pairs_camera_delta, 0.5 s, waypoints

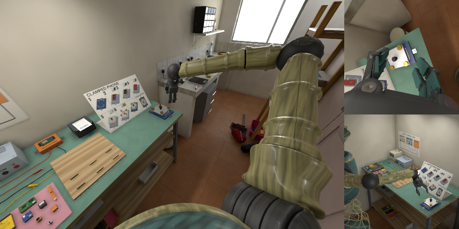R -10 -129 860, -10 44 89, 21 89 -42, 70. Base. Camera 634, 0 -78 -62

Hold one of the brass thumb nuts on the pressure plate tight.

done
